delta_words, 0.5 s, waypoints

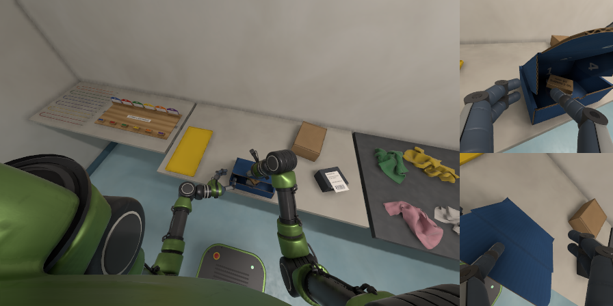R 142 659 392, 16 79 60, 82 -44 36, 102, tips 0 -61 145, 12 58 147, -12 58 146. L -1 770 392, 59 36 73, 78 0 -63, 46, tips 0 31 145, 12 -33 146, -12 -32 146. Base. Head 15 55. Camera 1698, 0 82 57, 100 0 0

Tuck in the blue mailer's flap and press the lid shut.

R left 4 down 19 near 18 tipnear 2 cw 4 tipleft 3 close 1t500501501i500500500m500500500 L left 62 up 27 away 54 tipnear 18 ccw 5 tipleft 8 close 3t500500500i500502500m500502500 B500500500 E501500
